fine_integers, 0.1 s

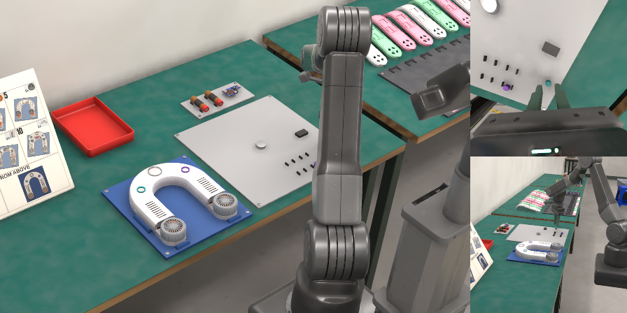R 453 -374 41, 0 0 -100, 50 -86 0, 24. Base. Camera -643 893 1259, 59 -51 -62, -62 -78 6
45278,-37410,4072,-30294,-8203,-36,2438,0,0,0

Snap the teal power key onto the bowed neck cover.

45251,-37378,3678,-30290,-8202,-40,2438,3,10,1
